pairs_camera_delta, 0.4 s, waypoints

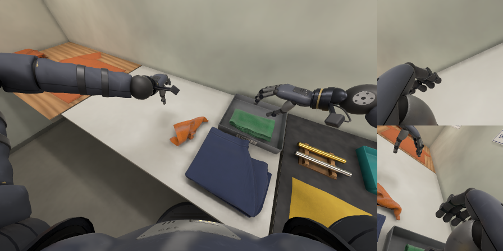R 289 -69 483, -30 33 89, -66 -75 6, 50, tips 15 15 124, 21 79 125, 4 80 125, -12 80 121, -28 82 109. L -108 -160 604, 6 29 96, -14 95 -28, 89, tips 15 5 124, 21 -99 126, 4 -99 126, -13 -100 122, -27 -98 106. Base. Head 0 52. Camera 565, 0 -62 -78

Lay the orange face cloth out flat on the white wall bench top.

R: position x=+0 y=+0 z=+0 rotation rx=+0.1 ry=+0.0 rz=+0.0 grip=-1 thumb thumb_x=+0 thumb_y=+0 thumb_z=+0 index index_x=+0 index_y=+0 index_z=+0 middle middle_x=+0 middle_y=+0 middle_z=+0 ring ring_x=+0 ring_y=+0 ring_z=+0 little little_x=+0 little_y=+0 little_z=+0 | L: position x=+0 y=+0 z=-1 grip=-1 thumb thumb_x=+0 thumb_y=+0 thumb_z=+1 index index_x=+0 index_y=+1 index_z=+0 middle middle_x=+0 middle_y=+0 middle_z=+0 ring ring_x=+0 ring_y=+1 ring_z=+0 little little_x=+0 little_y=-1 little_z=-1 | base forward=+0 left=+0 turn_left=+10.5
